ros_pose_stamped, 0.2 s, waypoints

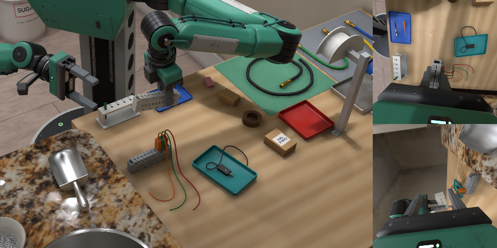R 529 209 1051, 33 94 -7, 2 -8 -100, 68. L 449 376 1021, -8 10 -99, 70 71 1, 19. Camera 1530 645 1973, -72 -14 -68, -25 97 7
right_pose: {position: {x: 0.5290, y: 0.2089, z: 1.0509}, orientation: {x: -0.723, y: 0.108, z: -0.130, w: 0.670}}
right_gripper: {position: 0.0680}
left_pose: {position: {x: 0.4495, y: 0.3756, z: 1.0206}, orientation: {x: -0.379, y: -0.923, z: -0.031, w: 0.055}}
left_gripper: {position: 0.0193}

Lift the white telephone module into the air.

right_pose: {position: {x: 0.5287, y: 0.2088, z: 1.0495}, orientation: {x: -0.724, y: 0.108, z: -0.129, w: 0.669}}
left_pose: {position: {x: 0.4855, y: 0.3602, z: 1.0303}, orientation: {x: -0.529, y: -0.844, z: -0.055, w: 0.068}}
left_gripper: {position: 0.0000}
